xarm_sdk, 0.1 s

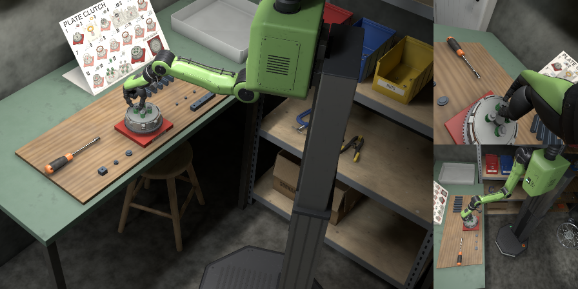R 541 -183 975, 0 0 -100, 100 -9 0, 8, tips 15 31 125, 15 63 126, 7 45 77, -10 40 68. Base. Camera -66 1321 2317, 15 -71 -69, -97 -24 4
arm.set_servo_cartesian([541.5, -182.8, 974.6, -179.9, -0.2, 85.1])
arm.set_gripper_position(73)
arm.move_thumb(14.7, 30.6, 125.0)
arm.move_index(15.1, 63.0, 125.7)
arm.move_middle(6.6, 44.7, 76.5)
arm.move_ring(-10.4, 40.3, 68.1)
base.move(0.0, 0.0, 0.0)

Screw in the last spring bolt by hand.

arm.set_servo_cartesian([542.0, -182.6, 974.7, -180.0, -0.2, 85.1])
arm.set_gripper_position(95)
arm.move_thumb(8.7, 29.6, 125.0)
arm.move_index(20.1, 65.0, 125.8)
arm.move_middle(6.6, 44.6, 76.2)
arm.move_ring(-10.4, 40.3, 67.3)
